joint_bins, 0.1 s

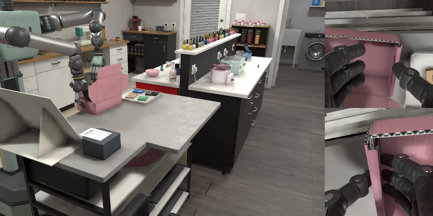R joints 89 4 -108 83 -71 -8 86, 547 21 45, 17 -2 -99, 12 99 0, 4, tips 0 -12 144, 23 9 146, 0 9 146, -23 10 146. L joints 106 46 -111 111 -71 6 57, 512 214 146, 6 -9 -99, 13 99 -9, 35, tips 0 27 145, 23 -26 146, 0 -26 146, -23 -25 147. Torso joints 740. Base. Camera 1583 -1079 588, -41 84 -36, 90 44 1

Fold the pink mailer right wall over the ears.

129 133 127 130 130 128 119 0 128 128 128 128 128 128 128 128 128 128 128 128 128 132 127 130 125 126 129 112 128 131 128 128 125 128 128 125 128 128 125 128 128 128 128 128
